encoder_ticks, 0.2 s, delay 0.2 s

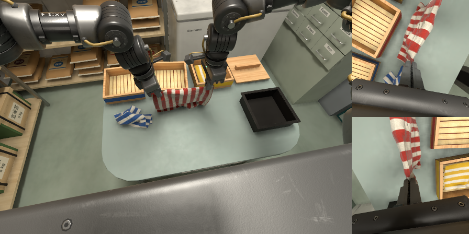R joints 105 27 -119 108 -65 6 76, 504 -212 177, 0 0 -100, 100 5 0, 2. L joints 94 8 -103 96 -63 0 98, 504 -16 178, 5 -26 -97, -99 -16 -1, 2. Torso joints 794. Camera 115 -12 673, 48 -9 -87, -18 -98 0
3247,2354,689,3271,1309,2121,2911,2,3122,2139,880,3145,1335,2053,3162,2,794

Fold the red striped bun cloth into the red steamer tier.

3225,2365,688,3332,1315,2073,2955,2,3104,2141,867,3204,1346,2007,3206,0,794
